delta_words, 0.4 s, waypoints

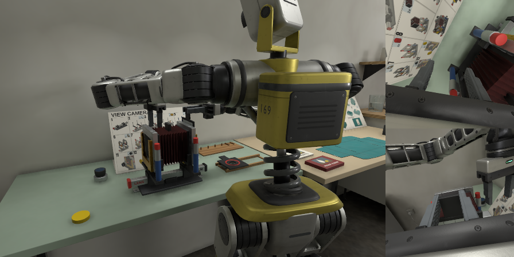R -21 147 890, -90 2 -44, -44 -1 90, 35. L -169 228 971, 0 100 0, 67 0 -75, 59. Base. Camera 450, 0 24 97, 100 1 0

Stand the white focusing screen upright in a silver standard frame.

R right 1 down 40 away 1 tipaway 0 close 10 B500500500
